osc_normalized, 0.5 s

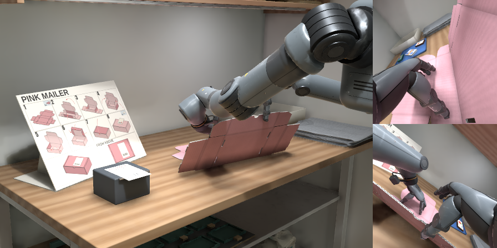R 574 48 993, 26 12 -96, 93 25 28, 96, tips 18 -9 123, 29 106 123, 6 107 125, -18 107 121. L 667 124 817, -10 -12 -99, -50 86 -5, 96, tips 17 13 122, 29 -106 123, 6 -107 124, -18 -107 121. Base. Camera -636 923 1292, 87 -44 -23, -45 -89 1

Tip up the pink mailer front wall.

[-0.442, -0.042, -0.432, 0.011, -0.018, 0.003, -1.00, -0.003, -0.015, -0.005, 0.000, 0.000, 0.000, 0.000, 0.000, 0.000, 0.000, 0.000, 0.000, 0.000, 0.000, 0.000, 0.000, 0.000, 0.000, -0.84, 0.000, 0.000, 0.000, 0.000, 0.000, 0.000, 0.000, 0.000, 0.000, 0.000, 0.000, 0.000, 0.000, 0.000, 0.000]
